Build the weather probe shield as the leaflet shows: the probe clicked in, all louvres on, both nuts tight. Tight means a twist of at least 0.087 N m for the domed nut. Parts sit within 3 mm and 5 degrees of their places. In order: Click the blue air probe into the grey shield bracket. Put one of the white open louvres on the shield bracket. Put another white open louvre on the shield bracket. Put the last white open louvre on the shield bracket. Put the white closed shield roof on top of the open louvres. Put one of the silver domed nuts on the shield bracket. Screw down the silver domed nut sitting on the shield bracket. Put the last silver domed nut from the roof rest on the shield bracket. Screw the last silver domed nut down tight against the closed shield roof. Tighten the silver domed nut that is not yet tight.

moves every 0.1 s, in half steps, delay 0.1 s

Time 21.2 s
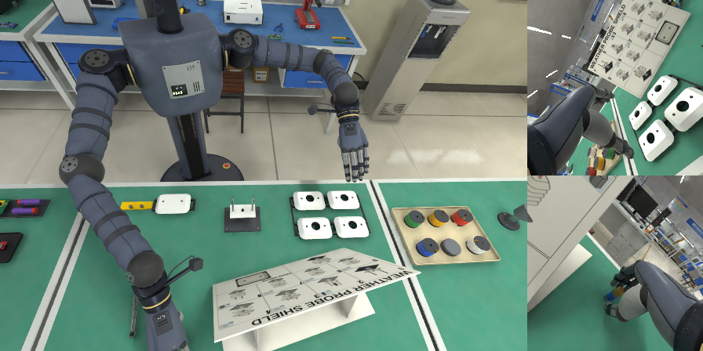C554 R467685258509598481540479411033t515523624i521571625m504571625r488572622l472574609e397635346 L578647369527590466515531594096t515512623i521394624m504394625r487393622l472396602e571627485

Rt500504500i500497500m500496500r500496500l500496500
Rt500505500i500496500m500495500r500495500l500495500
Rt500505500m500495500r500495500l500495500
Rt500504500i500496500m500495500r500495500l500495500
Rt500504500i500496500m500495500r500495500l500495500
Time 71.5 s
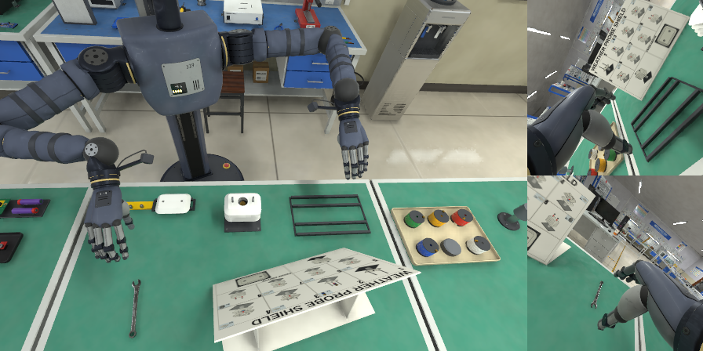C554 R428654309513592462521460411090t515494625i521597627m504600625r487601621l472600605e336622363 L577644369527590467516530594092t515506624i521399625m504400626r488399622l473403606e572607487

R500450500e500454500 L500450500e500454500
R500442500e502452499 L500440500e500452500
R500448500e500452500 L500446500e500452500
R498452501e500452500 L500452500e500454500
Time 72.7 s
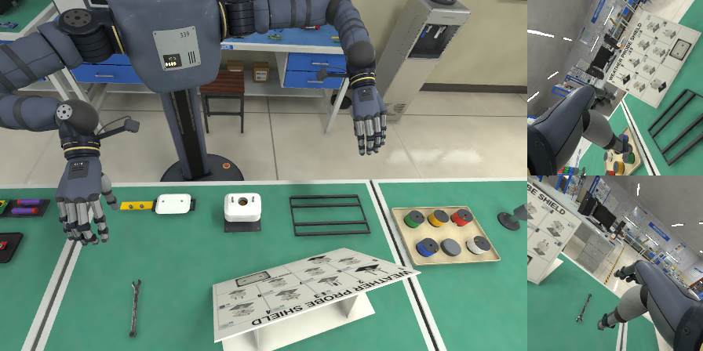C554 R428626309513592462521460411090t515494625i521598627m504600625r487601621l472600605e336596363 L577616369527590467516530594092t515506624i521399625m504400626r488399622l473403606e571581487

R500472500e500472500 L500470500e500470500
R500470500e500470500 L500470500e500470500
R500470500e500468500 L500470500e500470500
R500470500e500468500 L500470500e500468500
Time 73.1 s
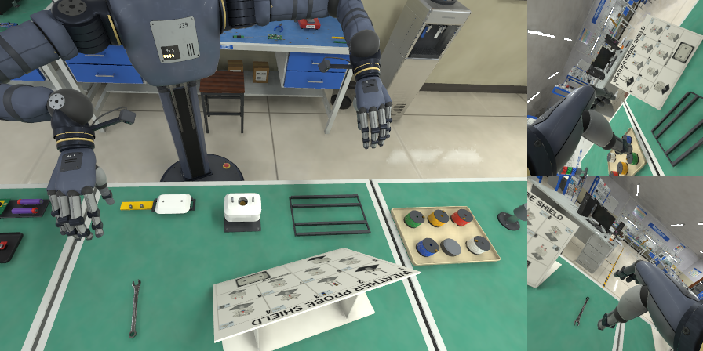C554 R428620309513592462521460411091t515494625i521598627m504600625r487601621l472600605e336590363 L577610369527590467516530594092t515506624i521399625m504400626r488399622l473403606e571575487

R500470500e500468500 L500470500e500468500
R498476501e500470500 L500476500e501468502
Re500480500 Le501478502
R500498500
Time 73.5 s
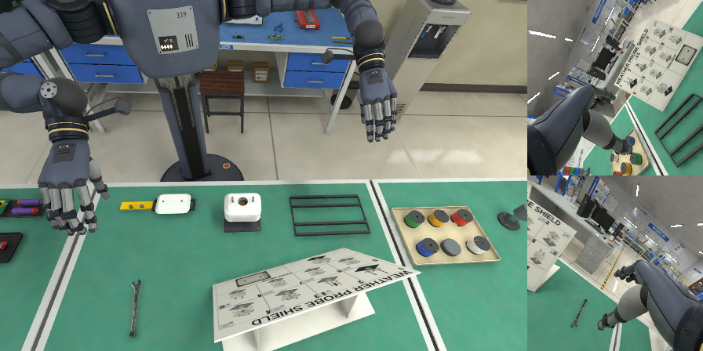C554 R428615310513592462521460411091t515494625i521598627m504600625r487601621l472600605e336583363 L577605369527590467516530594092t515506624i521399625m504400626r488399622l473403606e571568487

hold
L500498500
hold
R500498503
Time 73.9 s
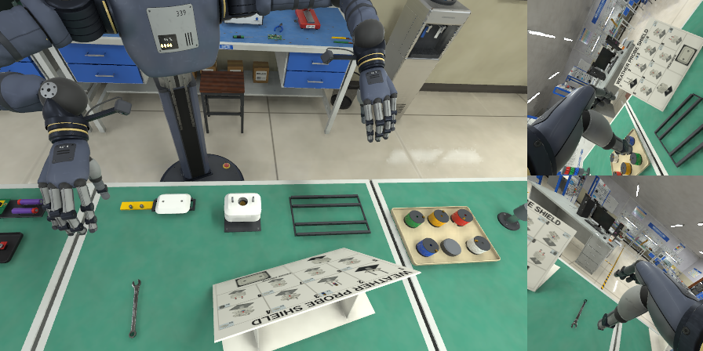C554 R428615309513592462521460411091t515494625i521598627m504600625r487601621l472600605e336582363 L577605369527590467516530594092t515506624i521399625m504400626r488399622l473403606e571567487

R501508512
R505522524502502499500
R507536537503504498500
R510546547505504496500
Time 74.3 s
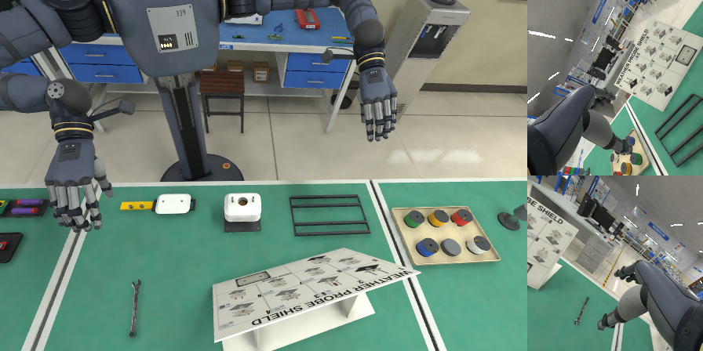C554 R429618313513592463519461410091t515494625i521598627m504600625r487601621l472600605e336583363 L577605369527590467516530594092t515506624i521399625m504400626r488399622l473403606e571567487

R510556557505504496500
R511564566505504496500
R514568569505504496500
R514570569506504495500
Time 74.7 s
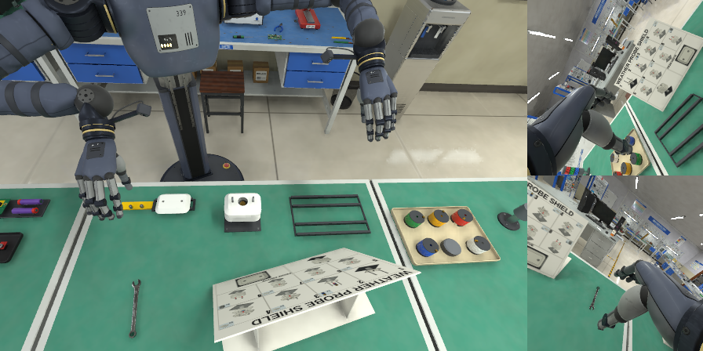C554 R431628324515592465516463409091t515494625i521598626m504600625r487601621l472600605e338589362 L577605369527590467516530594092t515506624i521399625m504400626r488399622l473403606e571567487

R514570569506506495500
R512568571505506496500
R513568572504506495500e535550497
R514570569505504494500
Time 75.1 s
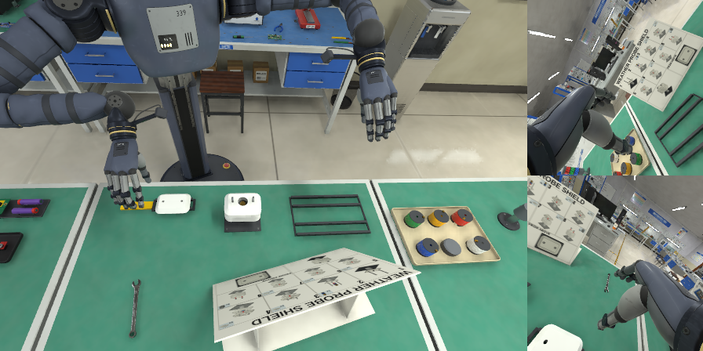C554 R434645341517593468511466407091t515493625i521599626m504600625r487601621l472600605e344599361 L577605369527590467516530594092t515506624i521399625m504400626r488399622l473403606e571567487

R512572563506504495500
R510576557505506496500
R506570545505504496500
R504564532505504496500
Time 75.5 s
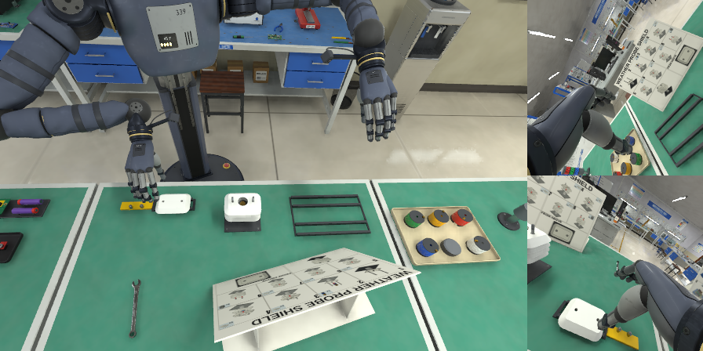C554 R436661354519594471506469405091t515493625i521599626m504600625r487601621l472600605e350611363 L577605369527590467516530594092t515506624i521399625m504400626r488399622l473403606e571567487

R503552520e511524509
R501540514502502499500e511516505
R500524507
hold
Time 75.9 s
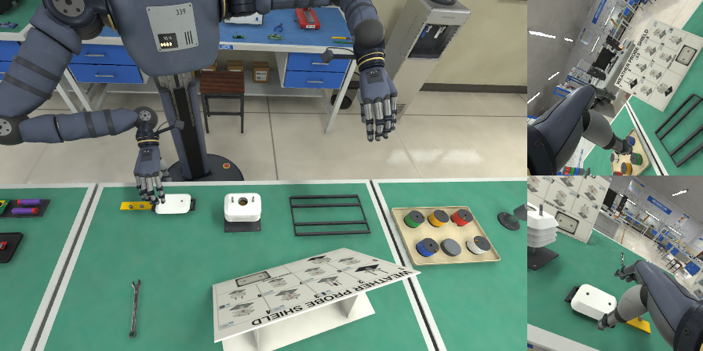C554 R437671358520594472504471404091t515493625i521599626m504600625r487601621l472600605e353617366 L577605369527590467516530594092t515506624i521399625m504400626r488399622l473403606e571567487

hold
hold
R504506495508500504500
R509514489514500509500
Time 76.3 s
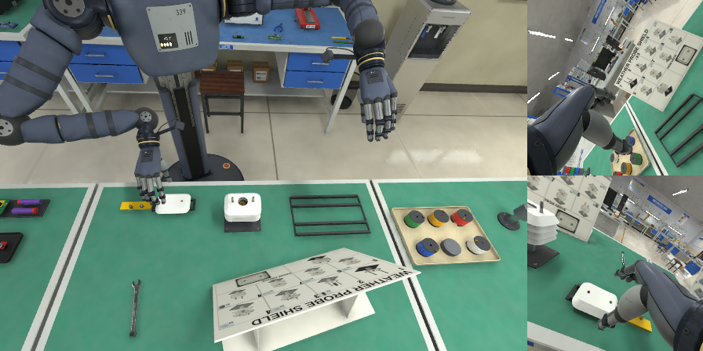C554 R437672358520594473504471404091t515493625i521599626m504600625r487601621l472600605e353618366 L577605369527590467516530594092t515506624i521399625m504400626r488399622l473403606e571567487

R514520485521500515500
R515524484525500517500
R517528485526500518500
R512530486526500518500
